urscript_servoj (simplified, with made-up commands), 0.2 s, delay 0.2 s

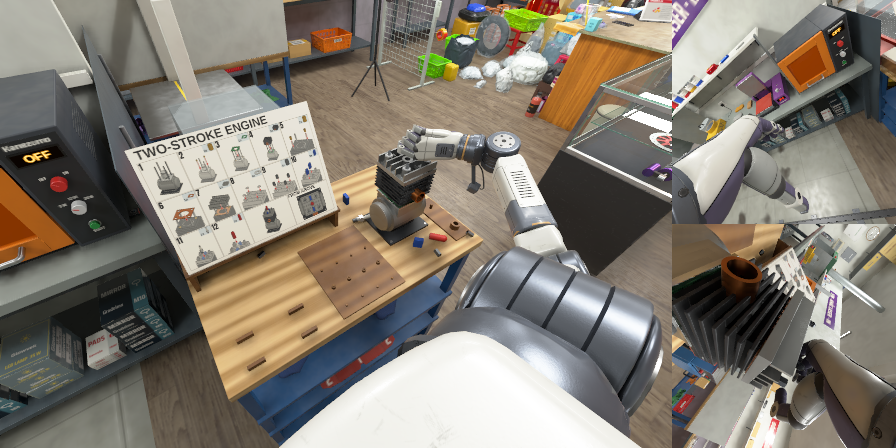R joints -10 49 45 71 120 -64 -162, 481 -682 262, 94 -32 -13, 32 95 1, 13, tips 18 27 107, 18 67 108, 7 44 74, -10 40 66, -22 39 59. L joints -7 88 55 110 93 -100 19, 394 467 515, 0 0 -100, -100 0 0, 96, tips 15 12 123, 21 -106 124, 4 -106 125, -13 -107 122, -28 -104 102. Torso joints 775. Base. Head -44 47. Camera 107 -56 686, 49 -48 -73, -70 -72 0
right: servoj([-0.1824, 0.8556, 0.7820, 1.2421, 2.1007, -1.1145, -2.8192])
right: rq_move(221)
right: set_thumb([0.018, 0.027, 0.107])
right: set_index([0.018, 0.067, 0.108])
right: set_middle([0.007, 0.044, 0.074])
right: set_ring([-0.010, 0.040, 0.066])
right: set_little([-0.022, 0.039, 0.059])
left: servoj([-0.1207, 1.5418, 0.9523, 1.9191, 1.6151, -1.7522, 0.3292])
left: rq_move(0)
left: set_thumb([0.015, 0.012, 0.123])
left: set_index([0.021, -0.106, 0.124])
left: set_middle([0.004, -0.106, 0.125])
left: set_ring([-0.013, -0.107, 0.122])
left: set_little([-0.028, -0.104, 0.102])
set_torso([0.775])
set_base([0.000, 0.000, 0.0000])
set_head([-0.7696, 0.8189])

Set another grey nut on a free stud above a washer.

right: servoj([-0.2521, 0.8984, 0.8223, 1.3042, 2.1182, -1.0935, -2.7379])
right: rq_move(219)
right: set_thumb([0.017, 0.027, 0.107])
right: set_middle([0.007, 0.044, 0.073])
right: set_little([-0.021, 0.039, 0.059])
set_base([0.000, 0.000, 0.0001])
